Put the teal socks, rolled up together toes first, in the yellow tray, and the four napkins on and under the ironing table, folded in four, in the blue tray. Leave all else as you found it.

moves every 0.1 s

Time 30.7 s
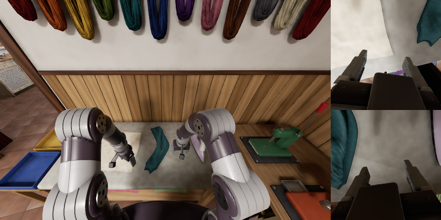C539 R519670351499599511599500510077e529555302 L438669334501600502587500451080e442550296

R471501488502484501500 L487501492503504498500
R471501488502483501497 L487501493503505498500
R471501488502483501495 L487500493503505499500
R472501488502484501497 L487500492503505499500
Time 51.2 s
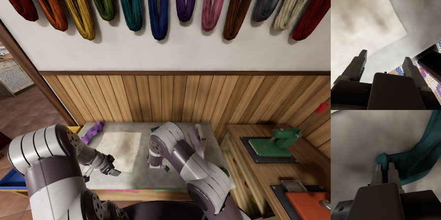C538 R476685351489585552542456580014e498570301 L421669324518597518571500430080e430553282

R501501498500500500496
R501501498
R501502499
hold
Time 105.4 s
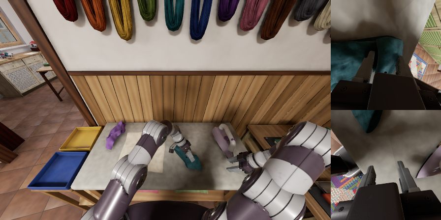C538 R591665327456587524547500588050e586556287 L539680345550578463525446420049e485585320

L498499500509499502500
L499498500510499502503
L499495499510499501500
L499492498509500501503
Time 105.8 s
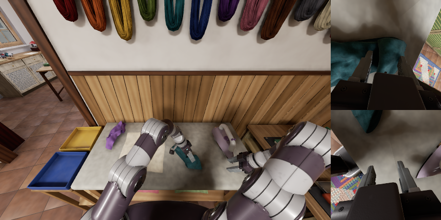C538 R591665327456586524547500588050e586556287 L539679346548584475527459413057e485578316

L499491498509500501500
L499491498510499501503
L499490497511499501500
L499489496511499501503
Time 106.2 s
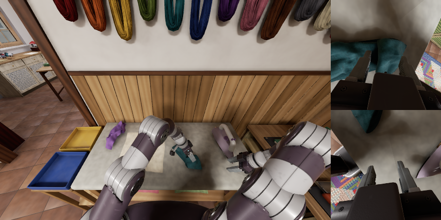C538 R591665327456586524547500588050e586556287 L539674346547588488529472408063e485571311

L500489495511500501500
L500490495511500501500
L500494496507500501500
hold
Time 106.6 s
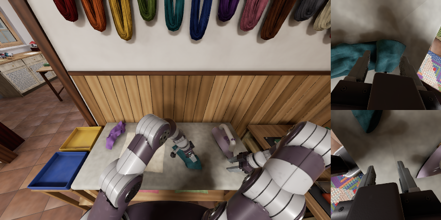C538 R591665327456586524547500588050e586556288 L539670345545589501530486405066e486564305

hold
L498501498500500499500
hold
hold
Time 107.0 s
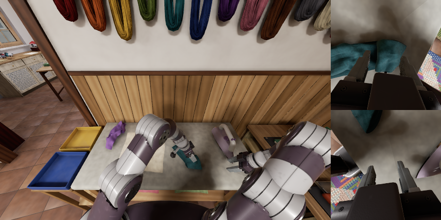C538 R591665327456587524547500588050e586556288 L539670345546589501529486405066e485564305

L501501492505501502497
L503503487510503504496
L503503483511504504500
L502503483511504504500
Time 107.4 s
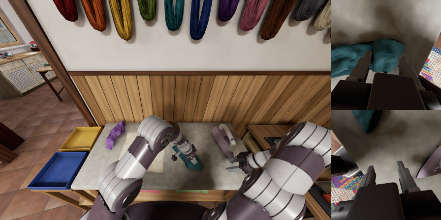C538 R591665327456586524547500588050e586556288 L540671341542590510526498404062e488562300

L502504484512504505500
L501506484512504505500
L500508489511503504500
L499511493510503504497
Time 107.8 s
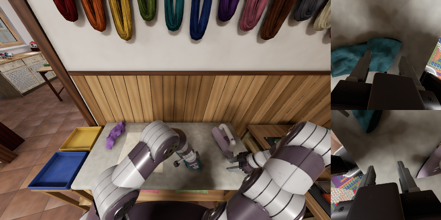C538 R591665327456586524547500588050e586556288 L542672336536590523521517404062e491562293

L499513496510502504497
L499513497509501503500
L499513497506501502500
L498512497
